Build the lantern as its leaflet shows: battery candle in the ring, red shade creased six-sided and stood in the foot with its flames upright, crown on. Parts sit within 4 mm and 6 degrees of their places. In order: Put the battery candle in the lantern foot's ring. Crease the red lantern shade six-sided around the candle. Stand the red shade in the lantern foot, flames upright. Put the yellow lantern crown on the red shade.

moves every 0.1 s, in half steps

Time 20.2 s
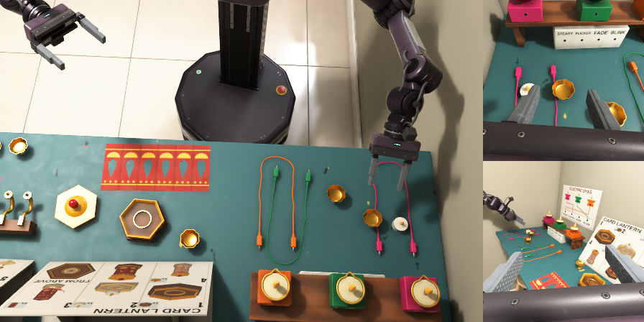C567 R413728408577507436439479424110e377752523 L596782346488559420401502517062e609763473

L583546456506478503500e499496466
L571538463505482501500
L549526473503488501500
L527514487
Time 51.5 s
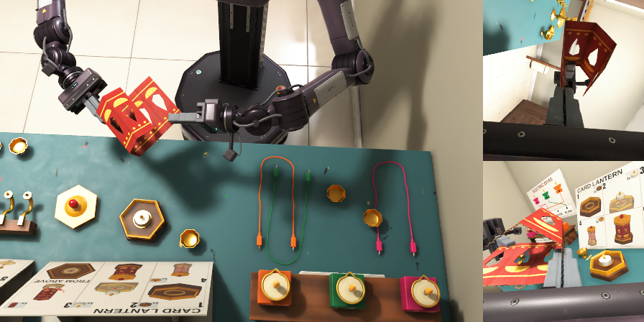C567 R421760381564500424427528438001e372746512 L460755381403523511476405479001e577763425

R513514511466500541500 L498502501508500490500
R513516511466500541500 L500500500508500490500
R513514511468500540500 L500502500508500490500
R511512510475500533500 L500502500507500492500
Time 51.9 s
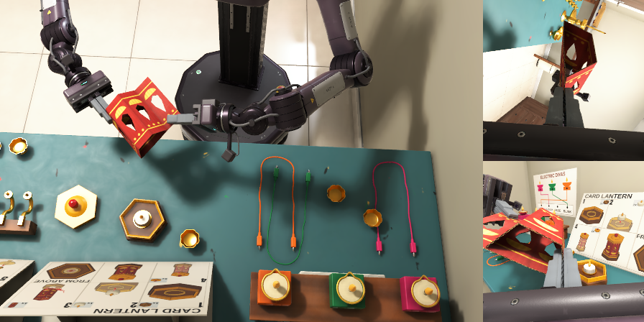C567 R424763384564500423424488436001e371744513 L459756381405529512468409473001e575761422

R508508507482498524500 L501500502504500495500
hold
R504498502498500501500
R497490499508500490500 L504496502498500504500
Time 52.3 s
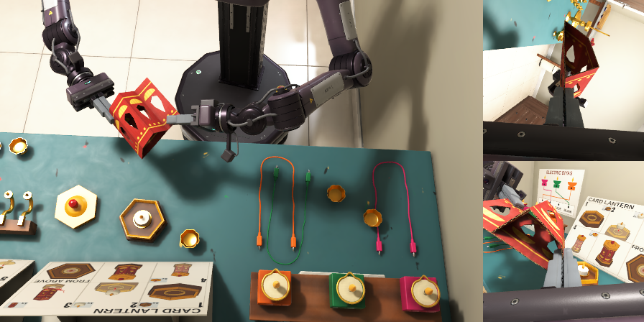C567 R425764384565500424426475437001e371744513 L459756381406531513466410471001e574760421

R493476495517500481500 L504496502496500505500
R490460492522500473500 L501496502495500507500
R492446493522500473500 L499496498495500507500
R504434502 L493500495
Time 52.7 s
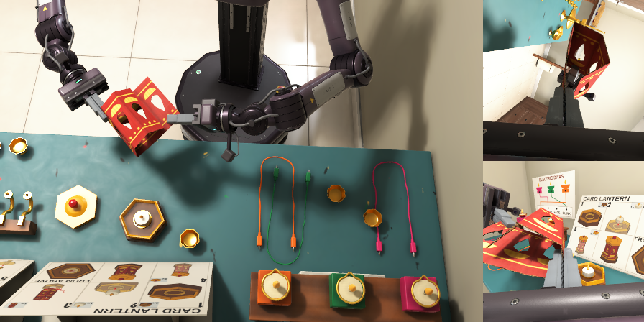C567 R422757382564500423423498436001e370742512 L459755381405528512470408475001e575761422

R519432512498498504500 L487502489500498500500
R529452522483498522500 L481500488504498495500
R531476526469498534500 L482500490507500492500
R531496526464498542500 L488502491507500489500
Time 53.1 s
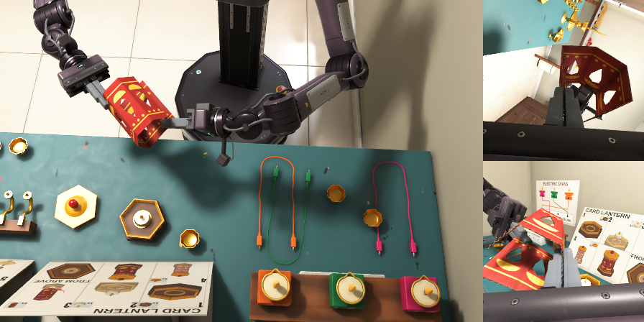C567 R426747385564500423425480437001e368734515 L456756378406531513467410472001e571759419

R529504522465498544500 L492502493508500490500
R523508519470498536500 L494500497507500492500
R518506515477498525500 L497500499506500494500
R512504509489500513500
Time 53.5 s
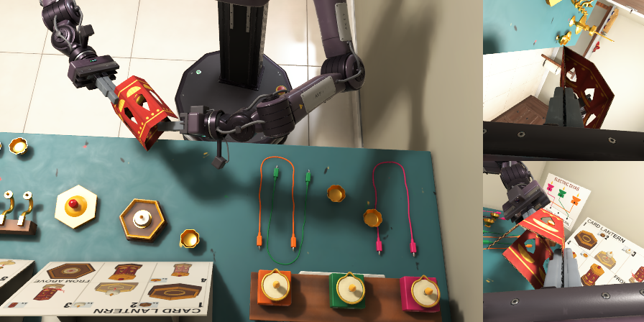C567 R430749389564500423435447445001e368731516 L454757376408536514461414467001e568756416

R506496506496500505500 L501498502502500499500
R500480500492498510500 L498498501501500497500
R497462499483498519500 L496500498504500495500
R505448504478500527500 L490502494506500494500
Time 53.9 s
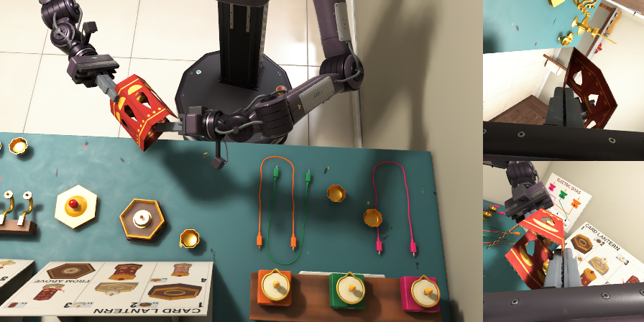C567 R430746389565500424439440448001e367728516 L453757376409538514460415466001e567755415

R516442512474500531500 L486502487508500493500
R528452523474500531500 L483502487507502492500
R536466530475498529500 L483500487505500493500
R537484532479498524500 L488500491504500495500e484472484
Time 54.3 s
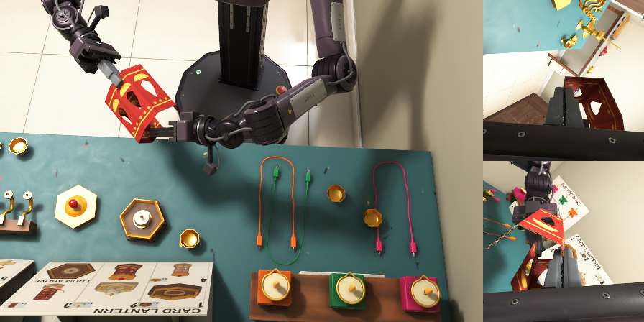C567 R435735393564501423458417464001e367716518 L449757372411542517455420461001e561750411

R533496529485498518500 L492500493504500495500e489472485
R523500519492498510500 L498500497
R506500506497498502500
R485494490500498496500 L507500505
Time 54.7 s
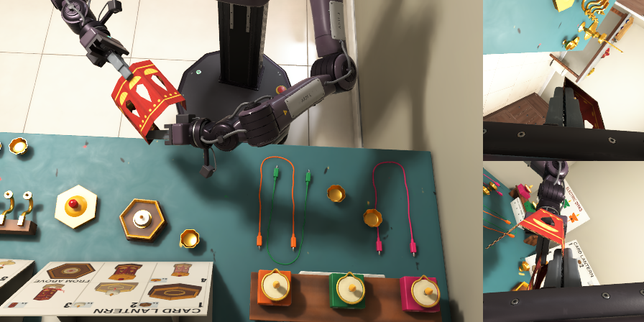C567 R439735396564501424465411470001e367712518 L448758371412544518453421460001e560747410

R472492479503498494500 L512498509498500501500
R465500472507498492500 L517496513498500504500
R462510471507500489500 L519498517
R468520477507500489500 L519498517499502503500
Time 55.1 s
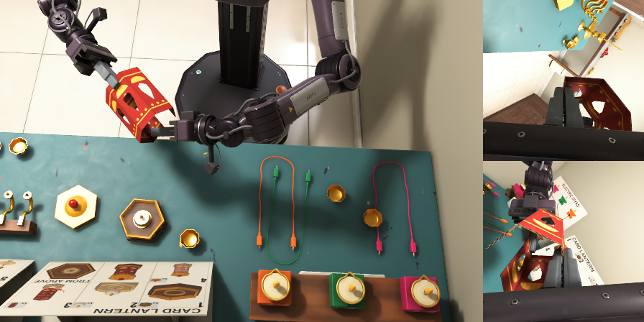C567 R432736390565500424460415466001e367722517 L451758374411543517454420461001e564750411

R478524483505500493525 L518498515
R490514492502500496500
R497504499
L502498503
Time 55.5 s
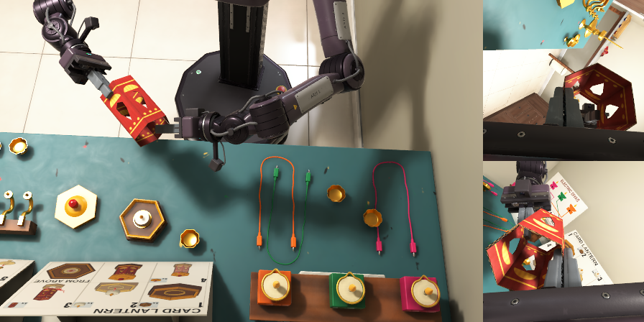C567 R428739387565500424457418463001e367728516 L453757375411542517455420461001e566751412

R502498503500500500500
L504498502498500501500
hold
hold
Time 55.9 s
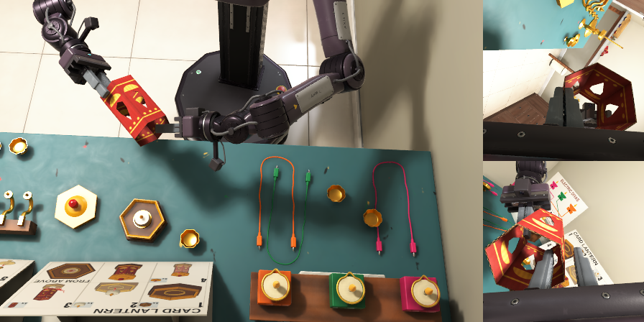C567 R428739387565500424457418463026e367728516 L453757375411542517455420462001e566751413

hold
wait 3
R503496505
hold
R502498503
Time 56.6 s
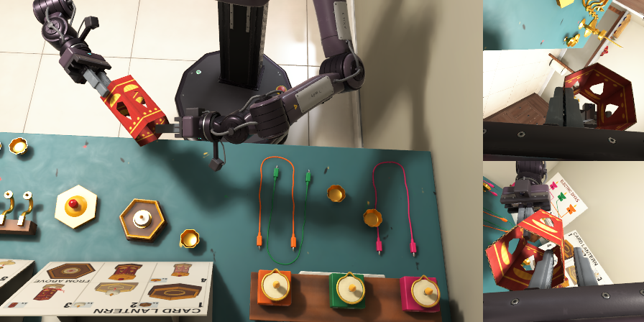C567 R428739387565500424457418463026e367727516 L453757375411542517455419462001e566751412

hold
hold
R486498520
R472498539 L501498502
R462498557 L501498495494502497500
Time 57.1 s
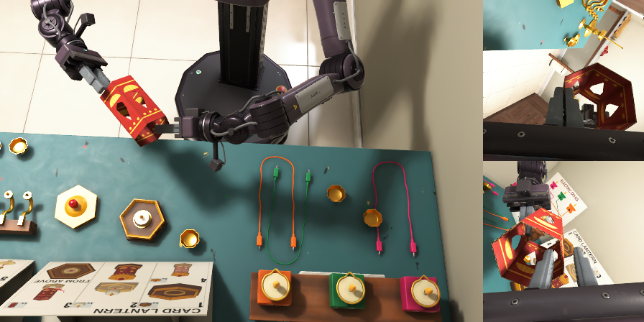C567 R425739391565500424457418463026e367715518 L453757375411542517455420462001e566751412

R452498568500500500520 L501500486486504492500
R444506551506510494500 L497502471474506487500
R443520517516522484500 L494502455461508481500
R450536469526536473500 L493500444453510474500e472416468
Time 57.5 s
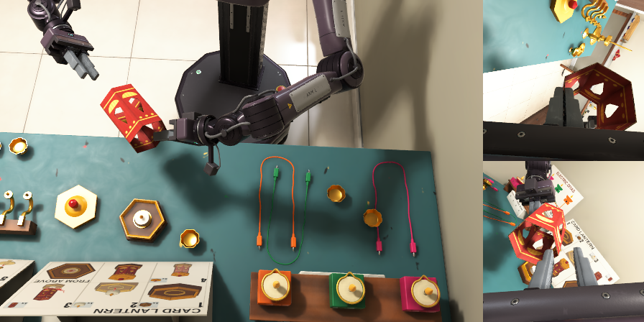C567 R412741400558502419450423462026e371694519 L452758369416554512445419480001e562742408

R461546425535548465500 L494502439449510472500e469412472
R472552408539550463500 L497500435449510472500e463430484
R471552410537550464500 L497498439450510474500
R469552416537552464500e500682465 L496498442451510475500
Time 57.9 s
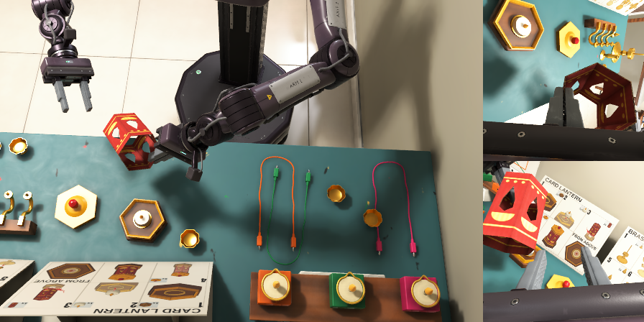C567 R405753381528515405419451468046e367718517 L450759354431572494428432514001e555726403

R470552418540552465500e517670430 L493498441450510474500
R480556414540550465500 L494496439450510474500
R482566418540548465500 L495494436448510475500
R485572423536546467500 L497496435447510473500
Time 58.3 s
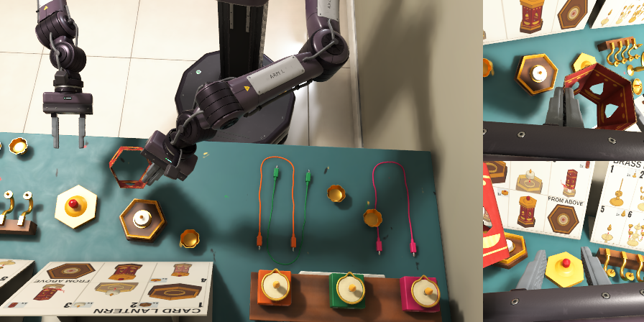C567 R398766363499540408402482493046e373749498 L449758340445578470419459542001e547717403

R486578432534542471500 L495494436446510471500
R490572448528534477500 L492504442451510475500
R495554464520524483500 L493530453458508480500
R500534479513514490500 L499548470471504487500
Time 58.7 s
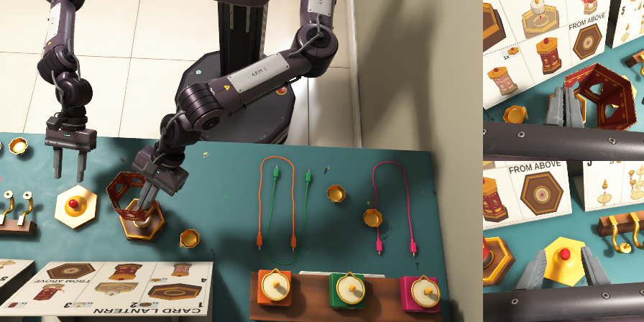C567 R395782350486560421401499516046e383758478 L447761326457573446418494557001e541714403

R503514494 L501546490487502494500
R503500501 L501532502
hold
L502504503
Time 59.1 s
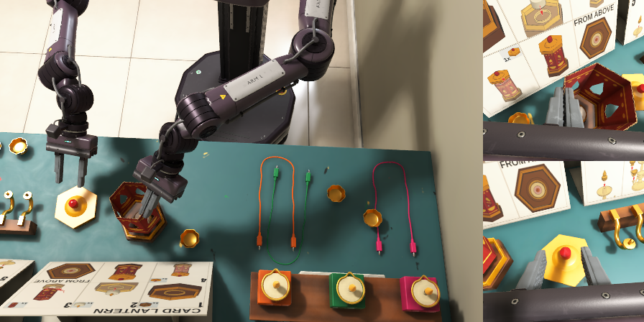C567 R395784349485562423402500519046e385759476 L447768325459571442418500558001e541717403

hold
hold
hold
hold
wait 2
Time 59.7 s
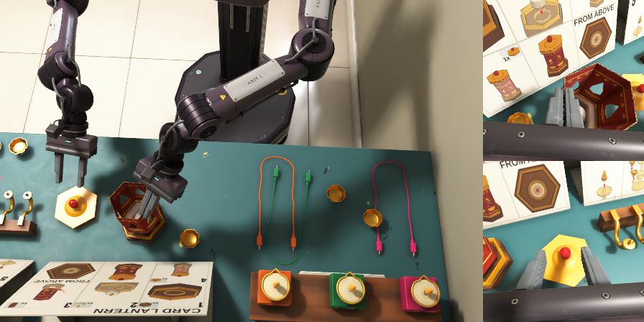C567 R395784349485562423402500519046e385759476 L447768325459571442418500558001e541717403

L504504502
L503510501498502501500
R503498501 L503512501
L503512501
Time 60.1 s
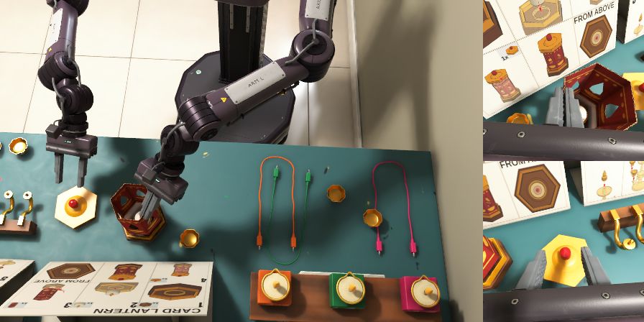C567 R395784349485562423402500519046e385759476 L447771324458570442419500559001e541719403

L504512502500496500500
L505510504
L504508502500500500500
L503508501498506501500
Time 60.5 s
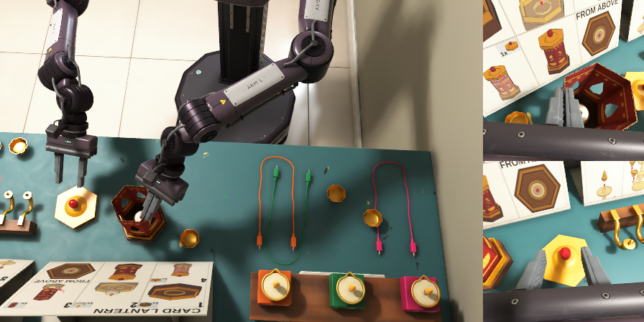C567 R395784349485562423402500519046e385759476 L447773324459570442418500558001e541720403

L503508501498504501500
L504506502500498500500
hold
hold
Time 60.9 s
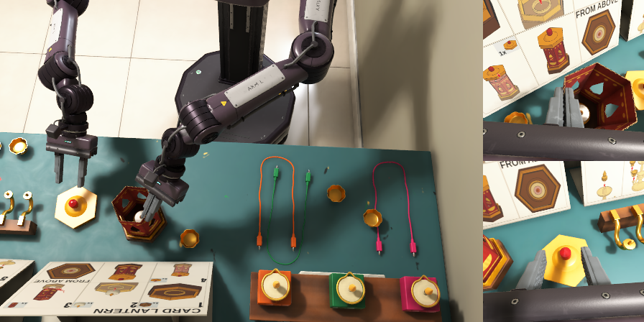C567 R395784349485562423402500519046e385759476 L447774324459570442419500558001e541721403

hold
L504500502500500500517
hold
hold
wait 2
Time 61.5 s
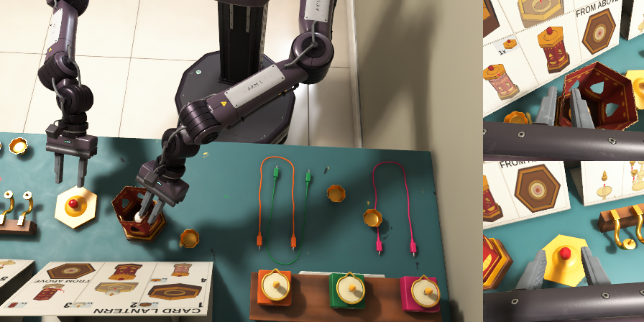C567 R395784349485562423402500519046e385759476 L447775324459570442419500558018e541721403

hold
R503500501 L503494505
R499516491 L508478509
R498534480 L515458514500500500540
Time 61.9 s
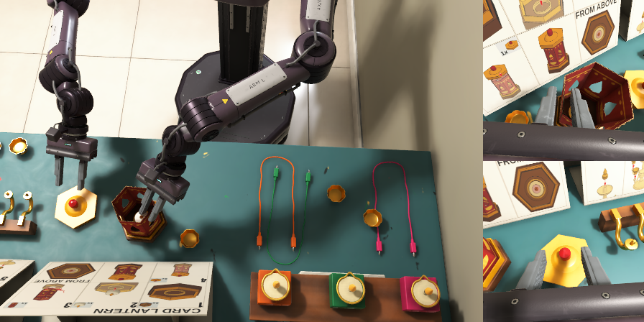C567 R395787347485562423402500519046e385759476 L448772326459570442419500558018e542720403

R497548471 L529440522501500502540
R496554470 L549432529499500503540
R498546476 L577448529497502502540
R499534487500502500460 L595470528497502502532
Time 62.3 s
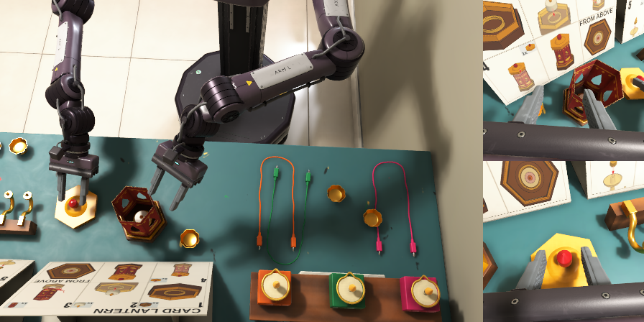C567 R394798341485562423402500519046e389760472 L461760331458569441419500559060e556716403

R501518495500502500460 L604484527498502504500
R502504499498500501460 L604484527498504504500
L604484527497504502500
R500498504500500500500 L602486528495502503500
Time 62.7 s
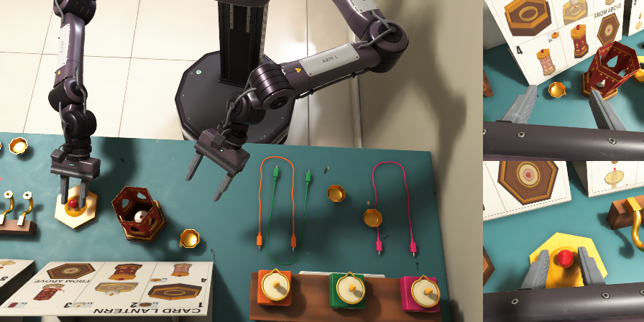C567 R394800340485562423402500519030e389761471 L483756338455566440420500560070e580716409

R499498503500500500462 L602486528496502505500
R501498502 L604486527498504504500
L601484527497504502500
L594486526497502502500
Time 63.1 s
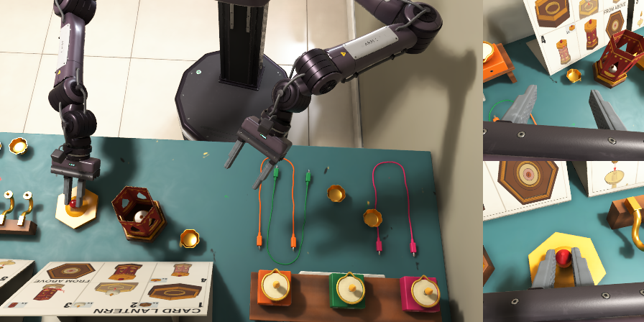C567 R394800340485562423402500519020e389761471 L503754343452563439421500562070e601718423

L574490519
L549490513498502501500
L523494507
hold
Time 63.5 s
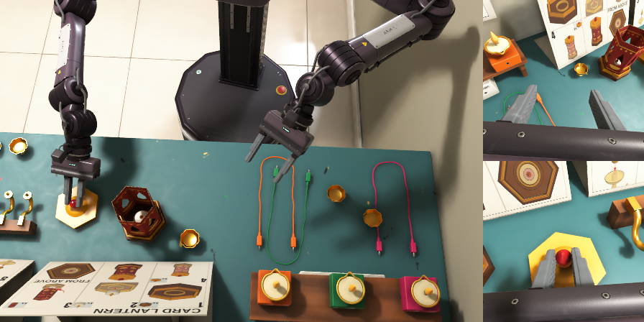C567 R394800340485562423402500519020e389761471 L515752346451562438422500563070e610718432

hold
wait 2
R499498503
R498498504 L499500503
hold
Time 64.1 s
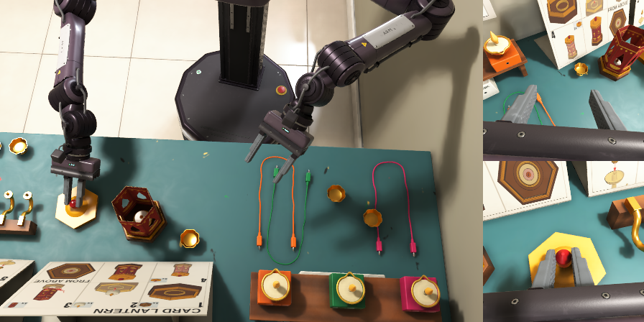C567 R394800340485562423402500519020e389761471 L514752346451562438422500562070e610718432

hold
L499498503
hold
R501488502
R501470502
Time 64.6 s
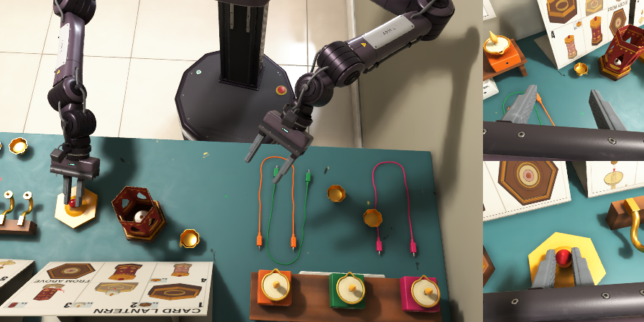C567 R394798340485562423402500519020e389760471 L514752346451562439422500562070e610718432

R503442501500498500500
R510418501500494500500
R518404499502490499500e500482477
R523398496500486500500
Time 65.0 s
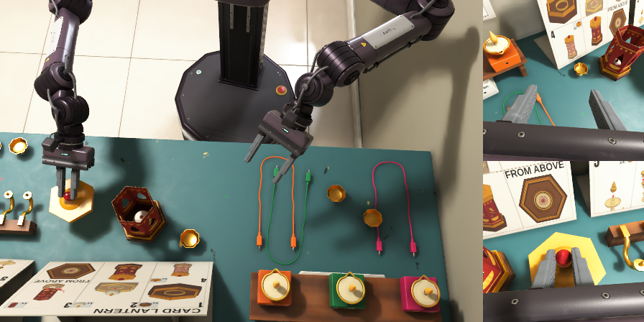C567 R397780339489562422401500514020e388757469 L514752346451562439422500563070e610718432

R531400493500484500500
R536402495500482500500
R552412493500480500500
R569426487500480500500
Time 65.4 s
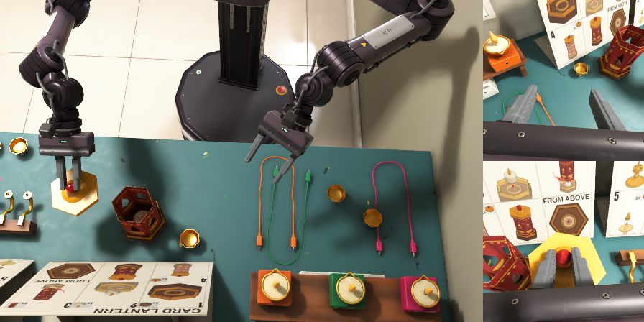C567 R406760338500562421400500500020e389750461 L514752346451562439422500562070e610718432

R585446483500480500500
R596468481500482500500e538490454
R600488481500482500500
R598498482499482498500
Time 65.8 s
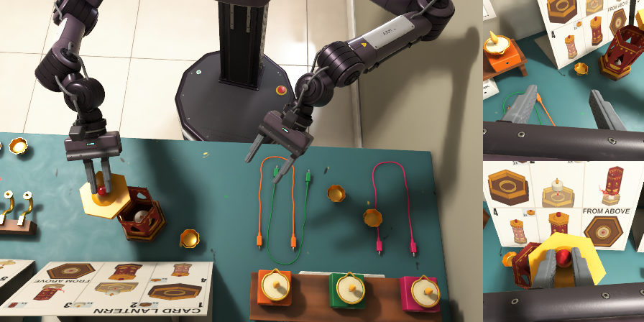C567 R428754333512562422401500485020e396747452 L514752346451562439422500562070e610718432

R586500485499486498500
R562502491500490500500
R535500496
R512498500
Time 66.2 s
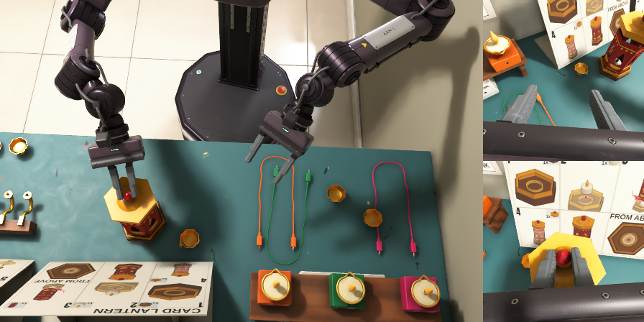C567 R440755331516562423402500479020e402747447 L514752346451562439422500562070e610718432

hold
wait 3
R498498504
R496498505
hold
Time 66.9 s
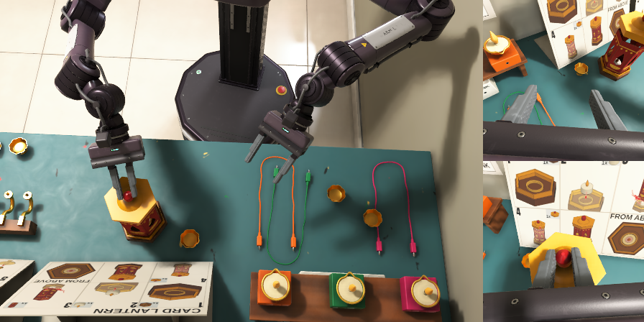C567 R440755331516562423402500479020e402747447 L514752346451562439422500562070e610718432

hold
hold
R499512503
R500526504497498499500
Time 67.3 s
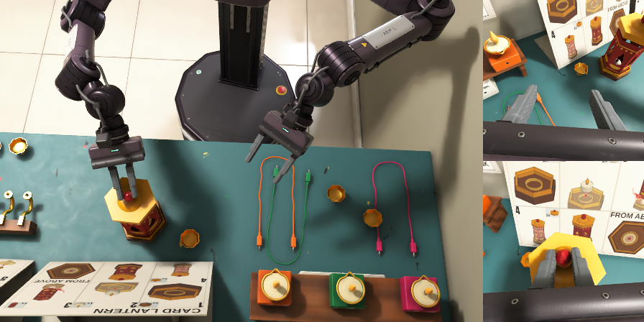C567 R440757331517562423402500479020e402747448 L514752346451562439422500562070e610718432

R498526504
R498522504499500498500
R498518504
R499516503
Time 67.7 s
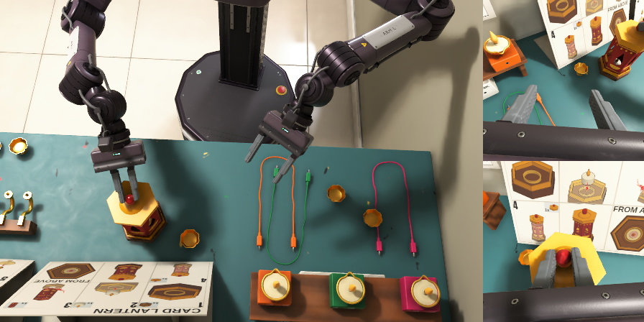C567 R439762331517561423402501479020e401750450 L514752346451562439422500562070e610718432

R499508503
hold
hold
R499498503500500500522
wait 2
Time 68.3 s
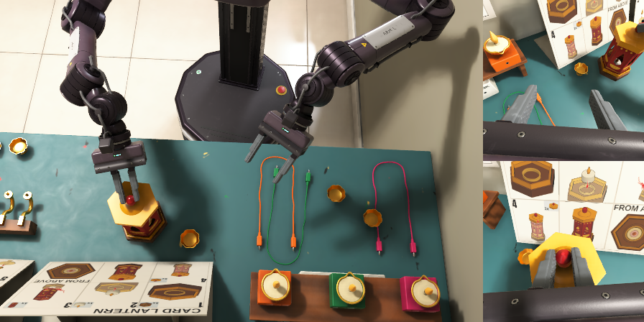C567 R439763331517561423402501479021e401751450 L514752346451562439422500562070e610718432

hold
hold
hold
R497490511
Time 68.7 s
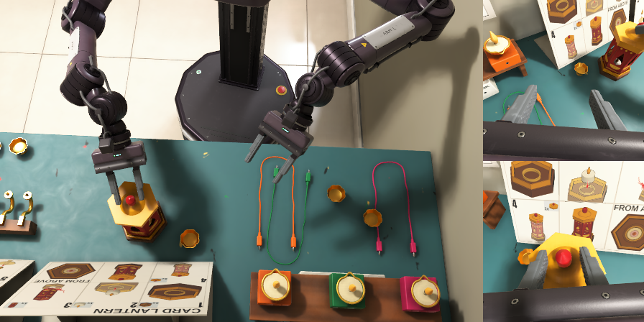C567 R439763331517561423402501479042e401751450 L514752346451562439422500562070e610718432

R494474522e499502503
R492456542500500500528
R489444564
R483438577
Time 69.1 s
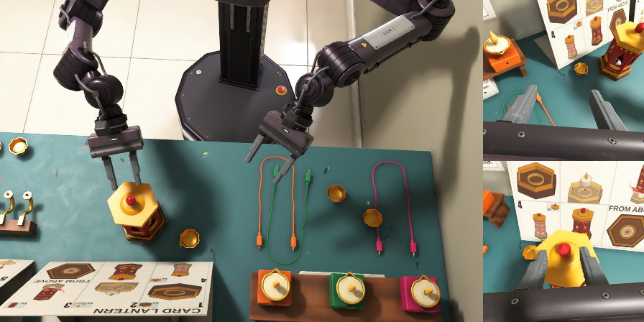C567 R438754340517561423402500479042e398751453 L514752346451562439422500563070e610718432

R482440585e464482521
R483452575e456468524
R487466556e459464521
R492480535e473472513
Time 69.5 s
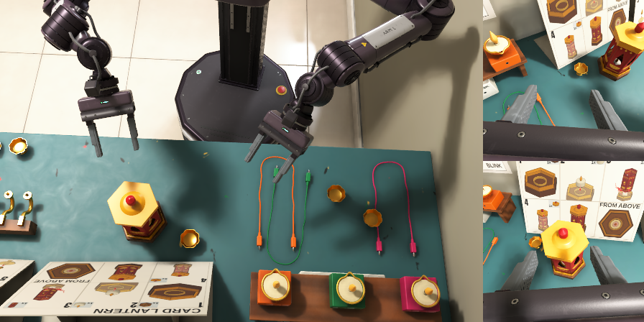C567 R434744355517561422402500479070e389745458 L514752346451562439422500563070e610718432

hold
hold
hold
R500498504
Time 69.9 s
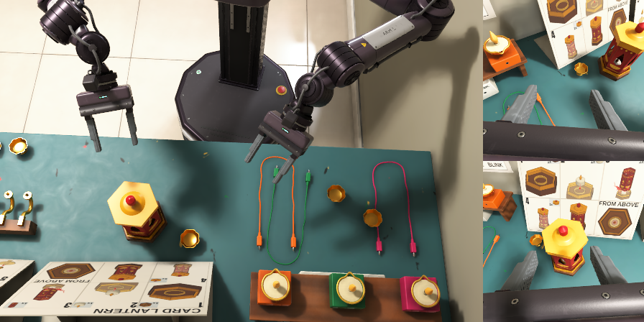C567 R434743356517561423402501479070e387744459 L514752346451562439422500562070e609718432

hold
hold
hold
hold
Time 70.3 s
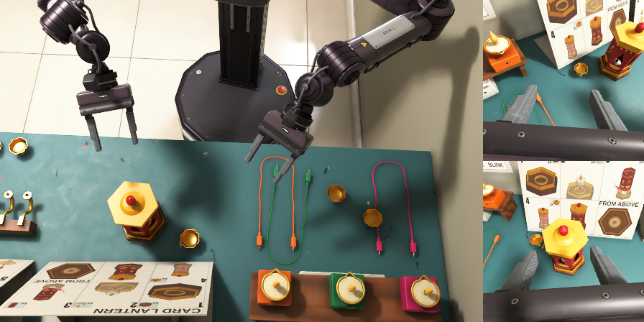C567 R434743357517561423402501479070e387744459 L514752346451562439422500563070e610718432

hold
hold
hold
hold
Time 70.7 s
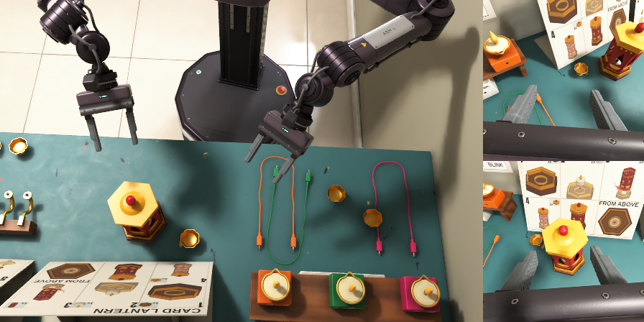C567 R434743357517561423402501479070e387744459 L514752346451562439422500562070e610718432

hold
hold
hold
hold
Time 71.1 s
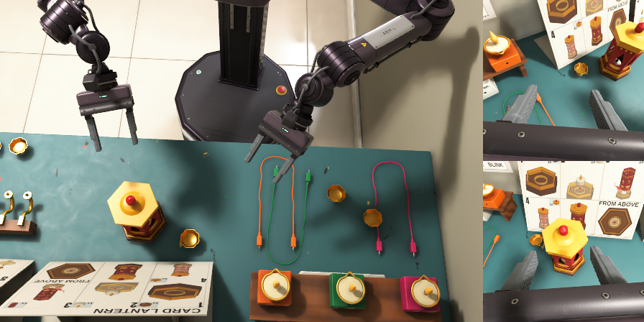C567 R434743357517561423402501479070e387744459 L514752346451562439422500562070e610718432

done
